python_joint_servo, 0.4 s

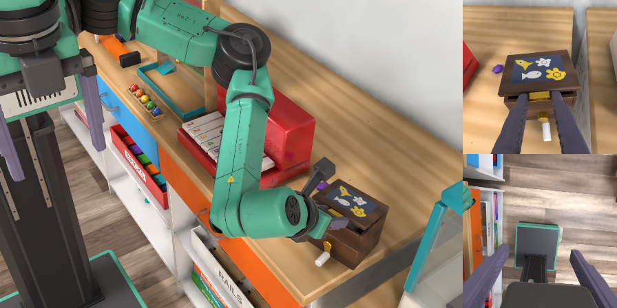R joints 133 16 -96 88 131 -98 73, 416 6 409, 0 0 -100, 0 -100 0, 80. L joints 68 46 -93 84 47 -112 -36, 469 410 120, -18 75 -63, 97 23 0, 30. Torso joints 755. Camera 874 -74 766, -64 43 -64, 55 83 1
right.servo_j([2.318, 0.273, -1.675, 1.530, 2.285, -1.704, 1.268])
right.gripper.move(0.080)
left.servo_j([1.182, 0.807, -1.616, 1.472, 0.812, -1.958, -0.632])
left.gripper.move(0.030)
torso.move(0.755)

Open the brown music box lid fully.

right.servo_j([2.318, 0.272, -1.675, 1.529, 2.285, -1.704, 1.268])
left.servo_j([1.260, 1.050, -1.455, 1.654, 0.947, -1.929, -0.781])
left.gripper.move(0.026)
